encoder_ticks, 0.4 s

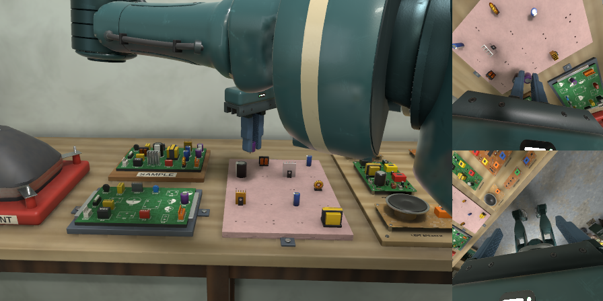R joints 131 20 -93 96 -50 97 -102, 351 -27 372, 0 0 -100, 0 -100 0, 110. L joints 11 92 -18 105 90 -83 -92, 362 486 98, 0 0 -100, -96 28 0, 15. Torso joints 332. Base. Camera -282 120 372, 78 52 -36, 55 -83 0
3540,2271,995,3141,1478,3149,889,110,2174,3092,1845,3239,3069,1104,998,15,332,0,0,2048

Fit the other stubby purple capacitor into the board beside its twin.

3540,2271,994,3143,1477,3148,890,110,2255,3331,1510,3253,3256,1377,1127,11,333,0,0,2048
